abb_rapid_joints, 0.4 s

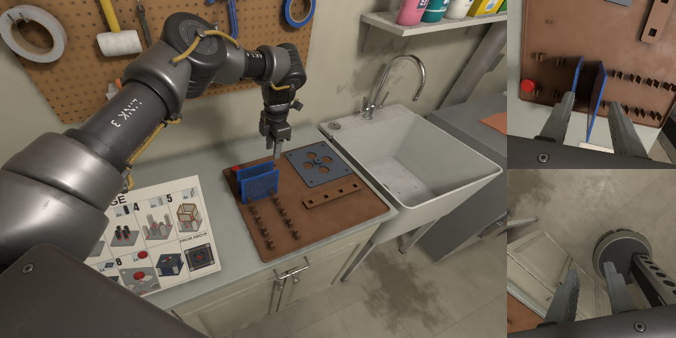R joints 138 64 -125 142 -80 19 53, 340 -391 1197, 0 0 -100, -94 -33 0, 30. L joints 102 9 -129 56 -64 30 -83, 666 214 1091, 0 0 -100, -67 -74 0, 40. Torso joints 893. Base. Head 25 46. Camera 123 33 1591, 63 29 -72, 42 -91 0
T_ROB_R: MoveAbsJ [137.9,64.3,-125.5,141.7,-80.4,18.9,53.4], vmax, fine, tool0;
T_ROB_R: g_MoveTo 29.9;
T_ROB_L: MoveAbsJ [102.1,9.3,-129.2,56.3,-64.3,30.0,-82.6], vmax, fine, tool0;
T_ROB_L: g_MoveTo 40.2;
Set_torso [893.5];
Set_base [0.0,0.0,0.0];
Set_head [24.6,45.9];

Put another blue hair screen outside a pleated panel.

T_ROB_R: MoveAbsJ [137.9,64.2,-125.4,141.7,-80.3,19.0,53.6], vmax, fine, tool0;
T_ROB_L: MoveAbsJ [100.7,17.3,-125.3,71.5,-62.0,19.5,-77.0], vmax, fine, tool0;
T_ROB_L: g_MoveTo 26.2;
Set_head [24.6,46.0];
